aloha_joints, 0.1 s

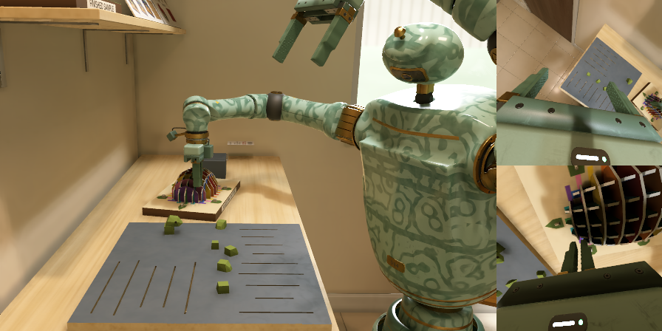R joints 124 78 -108 94 -121 109 17, 488 -489 89, -1 1 -100, -59 -81 0, 8. L joints 154 22 -87 80 150 -129 106, 522 107 473, 53 0 -85, 0 -100 0, 110. Torso joints 199. Base. Camera 916 751 490, -42 -87 -26, -90 43 2
[2.690, 0.390, -1.510, 1.395, 2.622, -2.246, 1.846, 1.00, 2.159, 1.356, -1.891, 1.643, -2.108, 1.908, 0.290, 0.07, 0.199, 0.000, 0.000, 0.000]

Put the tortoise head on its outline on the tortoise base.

[2.690, 0.390, -1.510, 1.395, 2.622, -2.246, 1.846, 1.00, 2.163, 1.350, -1.889, 1.643, -2.109, 1.916, 0.292, 0.08, 0.199, 0.000, 0.000, 0.000]
